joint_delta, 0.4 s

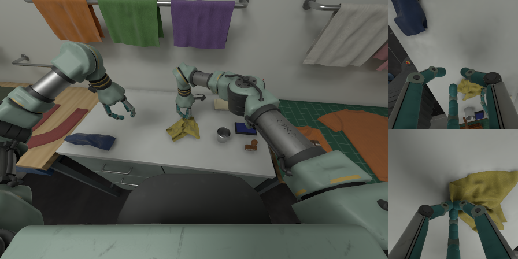R joints 87 -7 -103 43 -111 94 47, 605 46 456, 0 0 -100, -90 44 0, 0, tips 0 -9 146, 7 4 147, -7 5 147. L joints 74 51 -58 101 130 -129 -79, 509 296 568, 7 -11 -99, 99 16 5, 34, tips 0 25 147, 22 -12 146, -22 -12 147. Torso joints 346. Base. Head 0 52. Camera 102 2 973, 62 0 -79, 0 -100 0

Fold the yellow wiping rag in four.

R486467495406508500440510t500516491i480489486m521487484 L500500500500500500500501t500500500i500500500m499499500 B500500500
